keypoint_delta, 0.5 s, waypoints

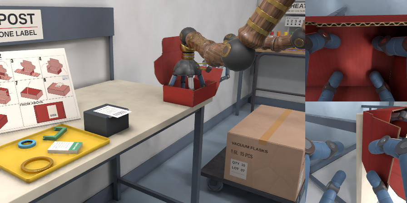R 330 342 1619, -46 62 -64, -83 -56 5, 64, tips 0 -42 179, 42 0 179, 0 42 179, -42 0 179. L 164 393 1388, 0 100 1, 15 1 -99, 81, tips 0 50 179, 51 2 179, 0 -50 180, -50 1 179. Base. Camera 1264, 0 29 96, 100 0 0

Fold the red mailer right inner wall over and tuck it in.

R462466452514514511502515504i500500499m500500500r500500500 L501510499499500503500501494t500500501i501497501m499500501r495498502 B500500500
